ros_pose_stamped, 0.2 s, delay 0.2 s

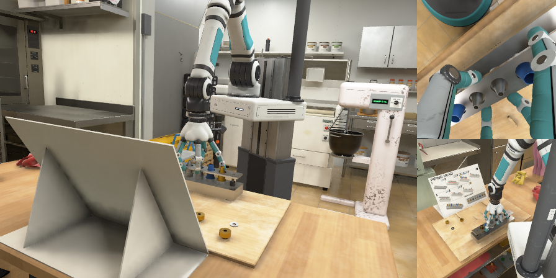R 404 241 85, -1 -2 -100, 82 57 -2, 56, tips 0 -25 147, 89 -29 146, 25 33 147, -24 33 146, -89 -29 145. Base. Camera 830 1071 361, -48 -85 -19, -87 48 6
pose: {position: {x: 0.4038, y: 0.2412, z: 0.0854}, orientation: {x: -0.466, y: -0.885, z: 0.011, w: 0.002}}
gripper: {position: 0.0555}
thumb: {thumb_x: 0.0000, thumb_y: -0.0253, thumb_z: 0.1465}
index: {index_x: 0.0889, index_y: -0.0291, index_z: 0.1455}
middle: {middle_x: 0.0245, middle_y: 0.0328, middle_z: 0.1465}
ring: {ring_x: -0.0241, ring_y: 0.0331, ring_z: 0.1462}
little: {little_x: -0.0889, little_y: -0.0289, little_z: 0.1451}
base: {forward: 0.0000, left: 0.0000, turn_left: 0.000}

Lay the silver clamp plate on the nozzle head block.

pose: {position: {x: 0.4051, y: 0.2408, z: 0.0730}, orientation: {x: -0.466, y: -0.885, z: 0.010, w: 0.002}}
gripper: {position: 0.0408}
thumb: {thumb_x: 0.0000, thumb_y: -0.0084, thumb_z: 0.1381}
index: {index_x: 0.0893, index_y: -0.0292, index_z: 0.1451}
middle: {middle_x: 0.0240, middle_y: 0.0182, middle_z: 0.1431}
ring: {ring_x: -0.0236, ring_y: 0.0198, ring_z: 0.1430}
little: {little_x: -0.0886, little_y: -0.0287, little_z: 0.1452}
base: {forward: -0.0001, left: 0.0000, turn_left: 0.000}
